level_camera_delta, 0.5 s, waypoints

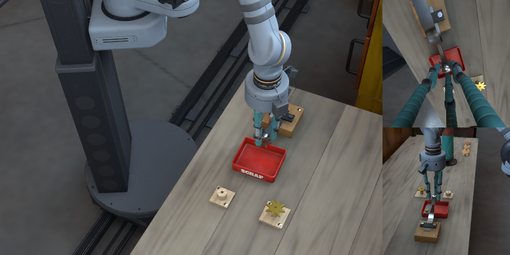R 113 1107 901, -1 100 1, 100 1 -6, 34. Base. Camera 1212, -5 76 64, 100 6 0

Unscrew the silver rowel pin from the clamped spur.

R500503500500500500479 B500500500
